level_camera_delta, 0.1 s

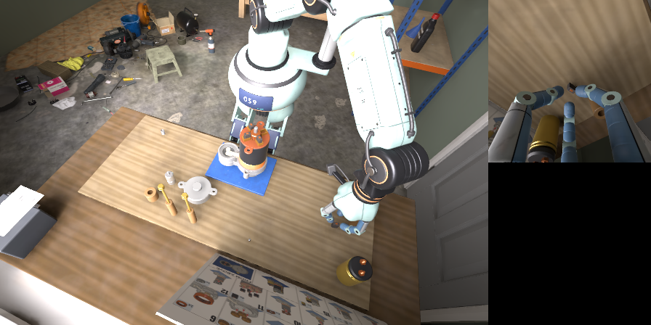R 268 574 229, 0 100 0, 100 0 -1, 23, tips 0 -19 147, 17 9 147, -17 9 147. Base. Camera 1438, 3 82 57, 100 -4 0

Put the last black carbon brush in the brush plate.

R501501499499500500501t500500500i500500500m500500500
